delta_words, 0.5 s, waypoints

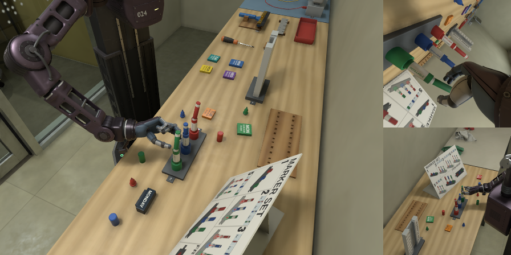R -46 552 464, 82 9 -57, 58 0 82, 35, tips 11 16 104, 19 64 105, 5 64 105, -9 34 52, -18 33 47. Base. Camera 695, 1 73 69, 100 -2 0

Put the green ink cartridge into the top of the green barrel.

R left 26 up 25 away 26 tipaway 12 cw 7 close 24t502512500i501488500m500488500r500500504l500500503 B500500500
